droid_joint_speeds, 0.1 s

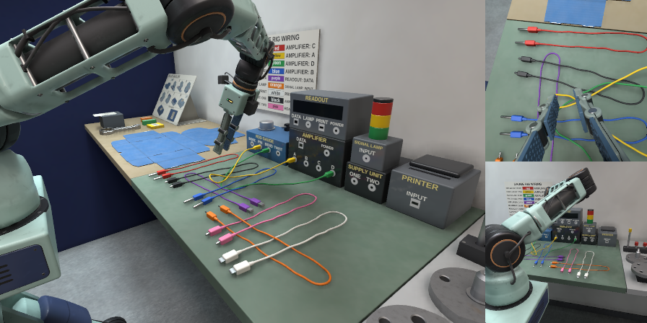R joints 37 64 75 87 -38 71 -78, 540 147 115, -16 39 -91, 91 40 1, 28. Torso joints 304. Base. Camera 131 -537 355, 54 77 -35, 81 -58 -3

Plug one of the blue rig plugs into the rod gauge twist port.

[-0.06, 0.13, 0.20, -0.08, -0.17, 0.81, -1.33, 0.80, -0.009, 0.000, 0.000, 0.00]
